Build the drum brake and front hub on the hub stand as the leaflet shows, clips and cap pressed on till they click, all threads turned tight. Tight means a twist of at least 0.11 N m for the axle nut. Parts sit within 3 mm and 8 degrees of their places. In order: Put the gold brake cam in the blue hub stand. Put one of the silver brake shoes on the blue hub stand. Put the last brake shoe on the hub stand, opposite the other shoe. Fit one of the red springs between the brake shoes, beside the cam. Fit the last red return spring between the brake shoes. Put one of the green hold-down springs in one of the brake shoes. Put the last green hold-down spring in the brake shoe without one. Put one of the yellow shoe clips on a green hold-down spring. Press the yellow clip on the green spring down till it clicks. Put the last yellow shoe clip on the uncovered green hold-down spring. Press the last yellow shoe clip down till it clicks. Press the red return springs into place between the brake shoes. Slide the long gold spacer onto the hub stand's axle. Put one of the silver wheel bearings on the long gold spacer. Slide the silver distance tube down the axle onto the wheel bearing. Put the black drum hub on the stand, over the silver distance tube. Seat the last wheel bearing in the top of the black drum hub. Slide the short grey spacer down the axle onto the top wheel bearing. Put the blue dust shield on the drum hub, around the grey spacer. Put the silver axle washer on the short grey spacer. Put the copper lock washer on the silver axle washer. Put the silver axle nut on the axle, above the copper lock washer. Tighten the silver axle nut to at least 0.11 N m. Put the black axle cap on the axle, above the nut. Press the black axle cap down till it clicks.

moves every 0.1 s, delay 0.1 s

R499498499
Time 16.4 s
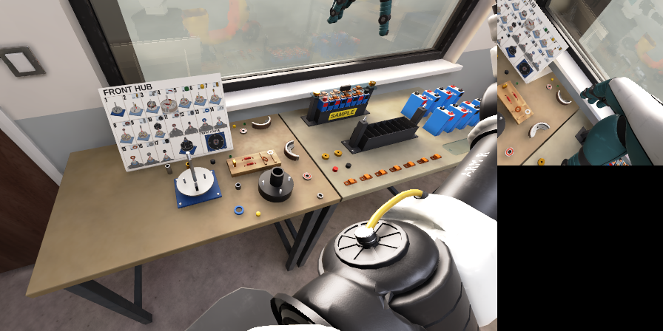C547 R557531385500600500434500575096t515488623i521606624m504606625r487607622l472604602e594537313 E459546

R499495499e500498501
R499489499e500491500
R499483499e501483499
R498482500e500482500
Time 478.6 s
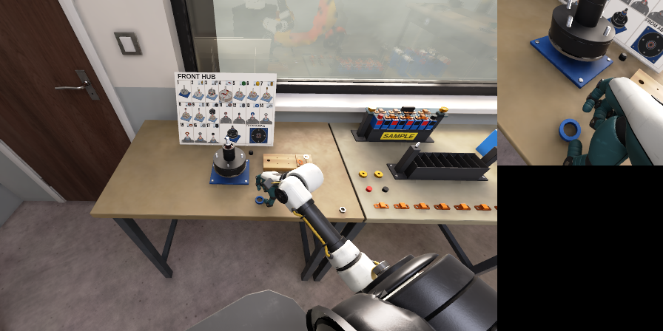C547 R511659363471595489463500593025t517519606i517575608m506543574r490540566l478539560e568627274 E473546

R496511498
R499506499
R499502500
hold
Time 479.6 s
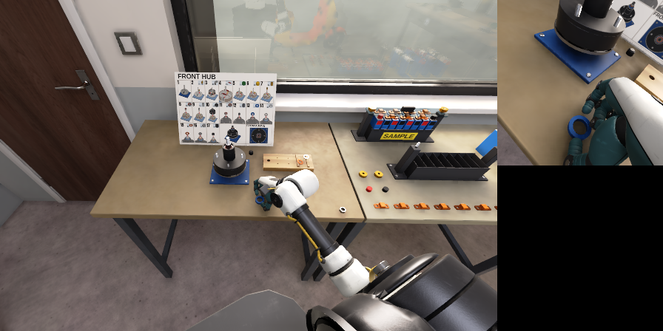C547 R509663362471595489463500593020t517522606i517571608m506543574r490540566l478539560e564629272 E473546

Rt500501500i500495500
Rt501503500i501495500
Rt500499500i500499500
Rt500502499i500498499m500500499r500500499l501500499
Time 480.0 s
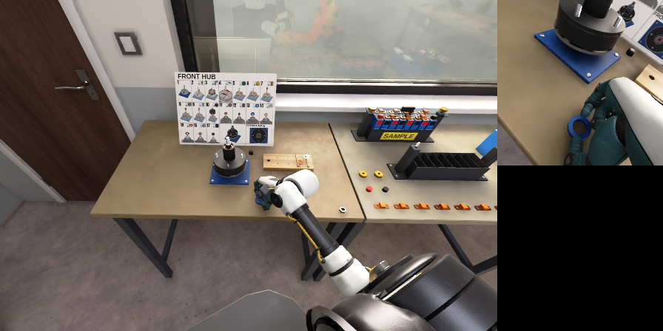C547 R509663362471595489463499593016t517524607i517566608m506543574r490540566l478539560e564629272 E473546

Rm500500497r500500497l501500497
Rt500503499i501497499
Rm500500497r500500497l500500497
Rm500500497r500500497
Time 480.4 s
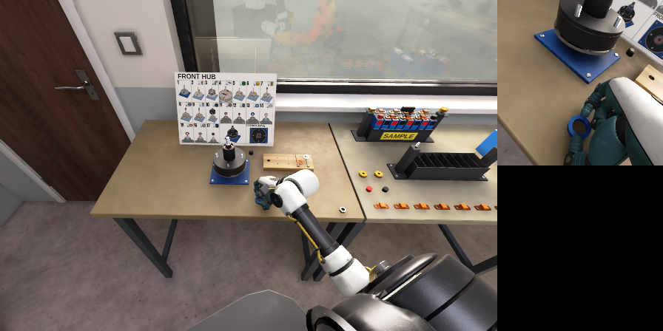C547 R509663362471595489463499593016t517524606i517567608m506543571r490540563l479539557e564629272 E473546

Rm500500497r500501498l500501498
R499494501
R497484503
R492472510r499501499
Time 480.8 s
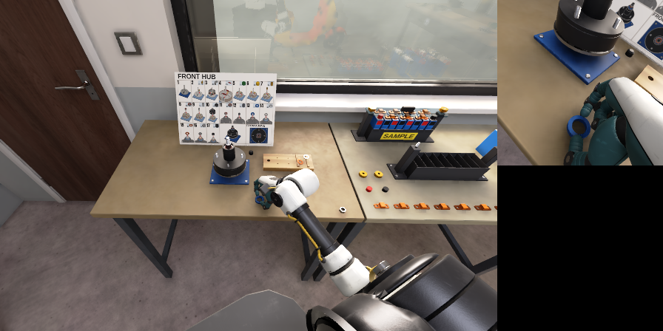C547 R509662363471595489463500593015t517525606i518567608m506543568r490541561l479540555e564629272 E473546

R486462518
R483456524
R481454526
R481454527
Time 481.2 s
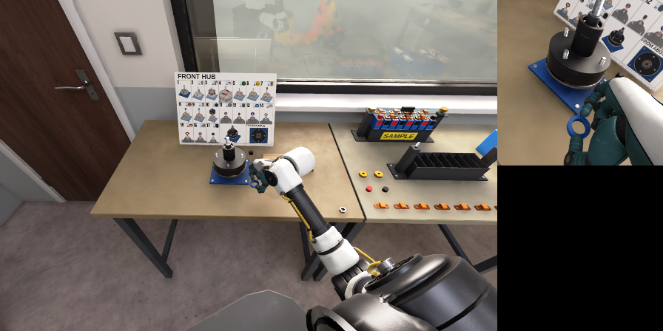C547 R504646370471595489463499593015t517525606i518567608m506543568r490541560l479540555e559628282 E473546

R481454527
R481455527
R479456527
R475459529500499500500
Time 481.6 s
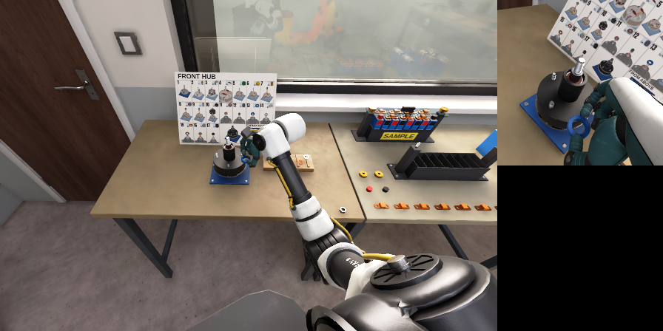C547 R495625384471595489463500593015t517525606i518567608m506543568r490541560l479540555e541621302 E473546

R471465530
R470476527501499500500
R473491520
R482500511
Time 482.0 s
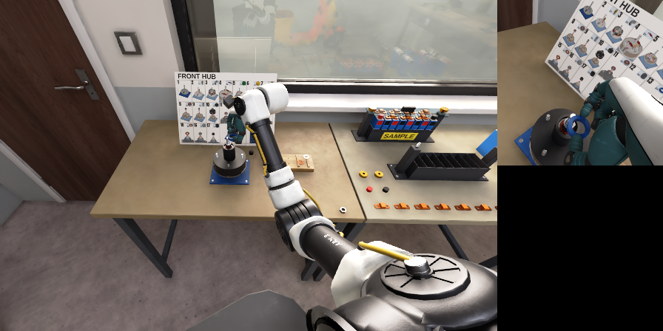C547 R485616394471595488461500592015t517525606i518567608m506543568r490541560l479540555e529613311 E473546

R492501503
R498499499501500500500
R500499498
hold
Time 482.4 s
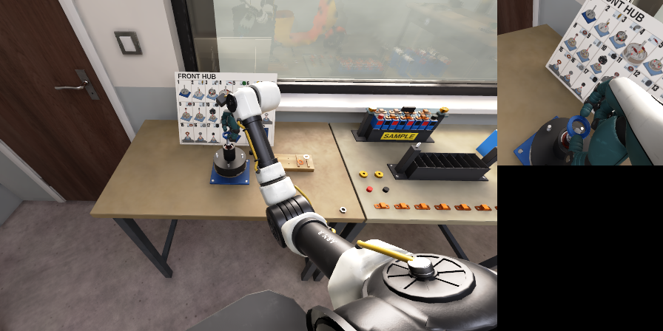C547 R482617396471595489461499592015t517525606i518567608m506543568r490541560l479540555e523611313 E473546

hold
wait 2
R501498498
hold
hold
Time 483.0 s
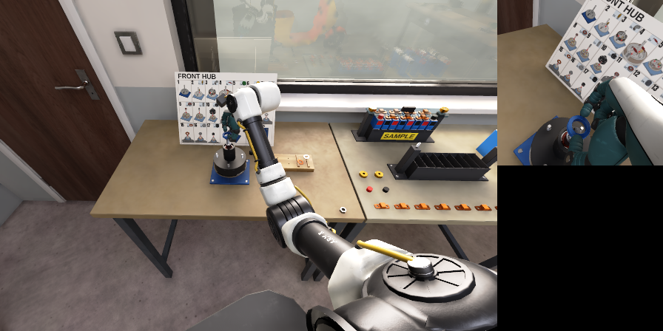C547 R482617396471595489461499592015t517525606i518567608m506543568r490541560l479540555e524611312 E473546

hold
R500502498500500501500
R500505498
R501506498500500501500
R500504498
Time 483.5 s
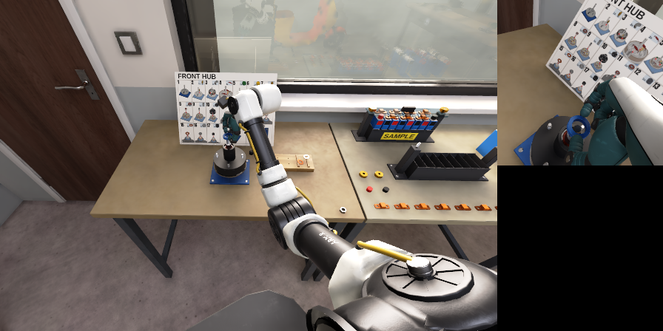C547 R482618396470595488461499592015t517525606i518567608m506543568r490541560l479540555e525612312 E473546

R500502498
hold
hold
R499498499
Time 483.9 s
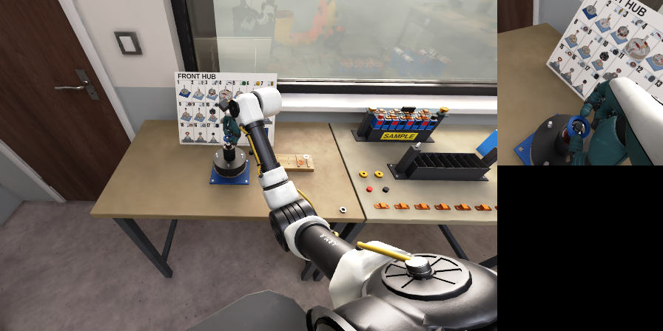C547 R482620396470595489461499592015t517525606i518567608m506543568r490541560l479540555e525612311 E473546

R499500499
R499507499
R500514499
R500511499
R499504499
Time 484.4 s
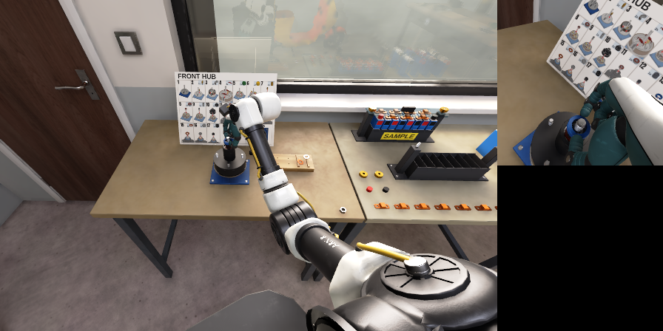C547 R482624396470595488461499592015t517525606i518567608m506543568r490541560l479540555e526613310 E473546

R499500499
R499500498
hold
R499499498
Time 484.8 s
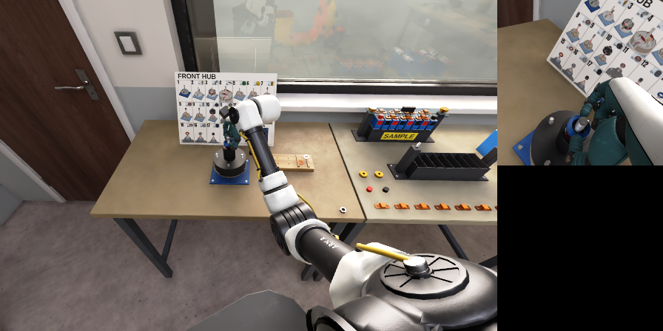C547 R482625396470595488461499592015t517525606i518567608m506543568r490541560l479540555e526614310 E473546

R500498498
hold
R501498499
hold
R499499500
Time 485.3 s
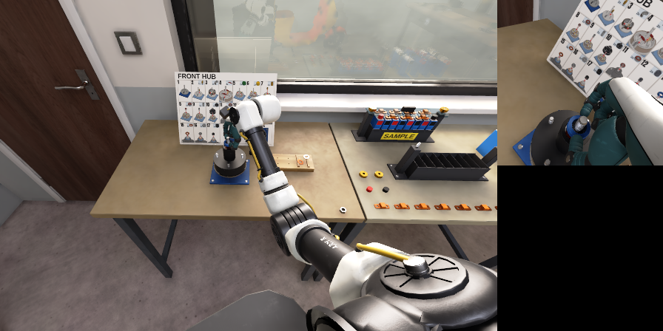C547 R482625396470595489461499592015t517525606i518567608m506543568r490541560l479540555e526614309 E473546

hold
R498498498
hold
R499499497
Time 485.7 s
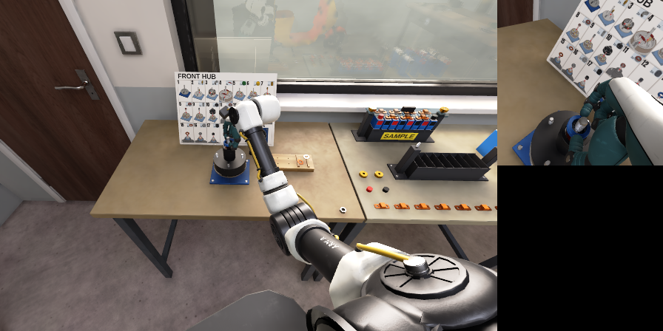C547 R482625396470595489461499592015t517525606i518567608m506543568r490541560l479540555e526614310 E473546

R500499497
R500501498
R501503499
R500504499
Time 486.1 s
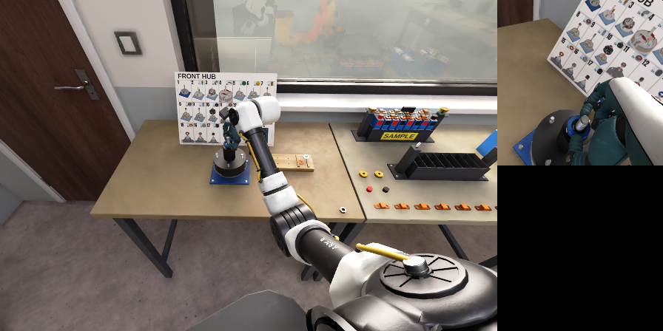C547 R482626396470595489461499592015t517525606i518567608m506543568r490541560l479540555e526614309 E473546

R500503499
R499502499
hold
hold
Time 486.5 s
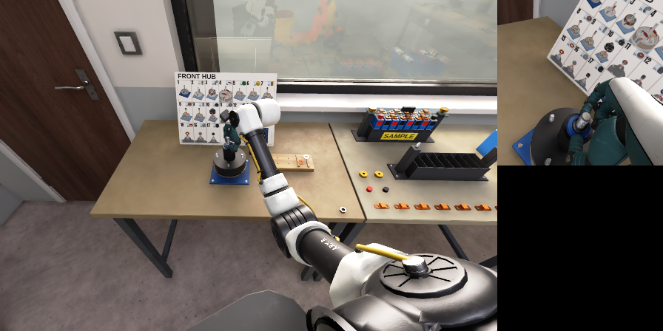C547 R482628396470595488461499592015t517525606i518567608m506543568r490541560l479540555e526615309 E473546

R499499498
R500499498
hold
R500500499
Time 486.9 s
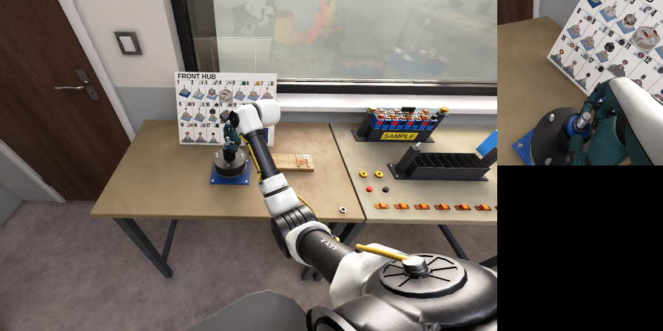C547 R482628396470595489461499592015t517525606i518567608m506543568r490541560l479540555e526615309 E473546

hold
R499499499
R498499499
R499500498
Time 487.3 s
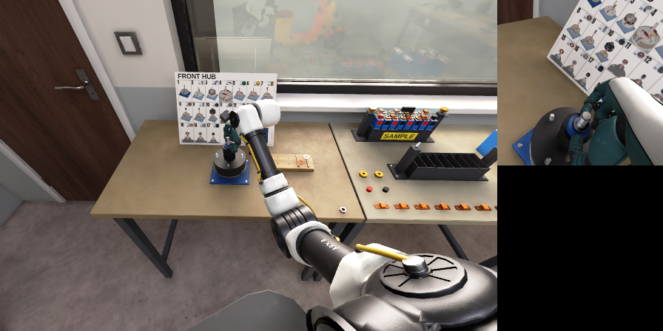C547 R482628396470595488461499592015t517525606i518567608m506543568r490541560l479540555e526615309 E473546

Rt500501500
Rt501500500i500499500
R499500498t500499500i500501500
Rt500496500i500503500
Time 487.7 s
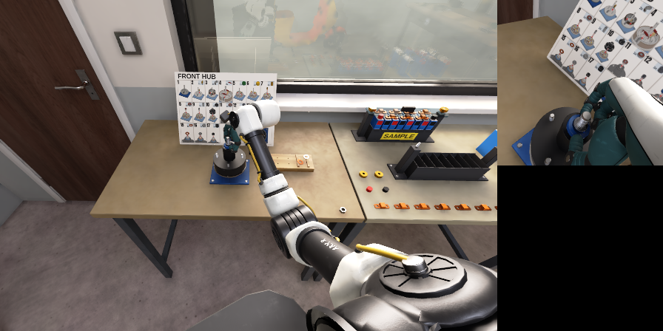C547 R482629396470595489461499592015t517525606i518567608m506543568r490541560l479540555e526615309 E473546

Rt499494501i499506500
R500498499t499496500i499507500m500500503r500500502l500500502
Rt499497500i499506500m500500504r500499503
Ri499504500m500500505r500498503l500500503
